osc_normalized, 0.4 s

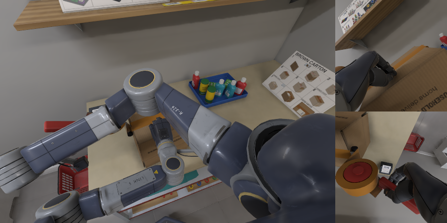R 512 76 384, 86 -50 -12, 1 25 -97, 16, tips 18 32 124, 20 64 125, 5 61 123, -12 56 120, -27 64 108. L 446 -206 274, 63 -17 -76, -74 20 -65, 0, tips 12 -49 121, 21 -51 126, 3 -54 126, -12 -47 122, -28 -49 109. Base. Head -29 50. Camera 101 -38 830, 56 -32 -77, -49 -87 0

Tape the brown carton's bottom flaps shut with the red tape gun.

[-0.001, -0.014, -0.194, -0.036, 0.008, 0.002, 0.99, 0.000, 0.000, 0.000, 0.000, -0.012, -0.002, 0.000, 0.000, 0.000, 0.000, 0.000, 0.000, 0.000, 0.000, 0.000, 0.000, 0.000, 0.000, 0.000, 0.000, 0.000, 1.00, 0.000, 0.000, 0.000, 0.000, 0.000, 0.000, 0.000, 0.000, 0.000, 0.000, 0.000, 0.000, 0.000, 0.000, 0.000, 0.000, 0.000, 0.000, 0.000, 0.000]
